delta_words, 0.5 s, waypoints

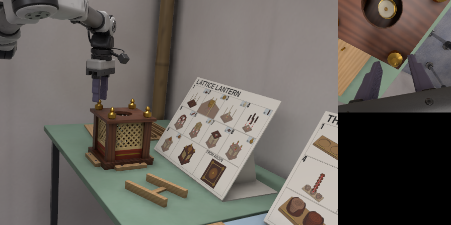R -201 227 1167, 0 100 0, -27 0 -96, 42. Base. Camera 420, 2 22 98, 100 -9 0

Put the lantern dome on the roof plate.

R right 52 up 41 away 63 ccw 6 tipright 2 B500500500
